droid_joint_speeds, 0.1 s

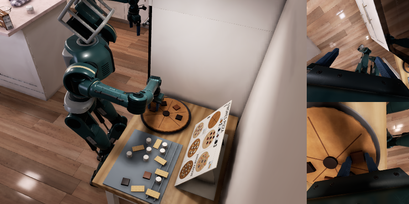R joints 92 25 -110 106 -93 72 9, 397 -66 33, -1 0 -100, -95 30 1, 41. L joints 47 131 -37 127 121 -87 40, 221 444 264, 1 0 -100, 52 -85 0, 110. Torso joints 408. Base. Camera 459 -1181 1176, -4 71 -70, 100 8 3

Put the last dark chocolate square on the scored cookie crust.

[0.10, 0.05, 0.08, 0.07, 0.10, 0.09, -0.01, 0.55, 0.00, 0.00, 0.00, 0.00, 0.00, 0.00, 0.00, 0.00, 0.000, 0.000, 0.000, 0.00]
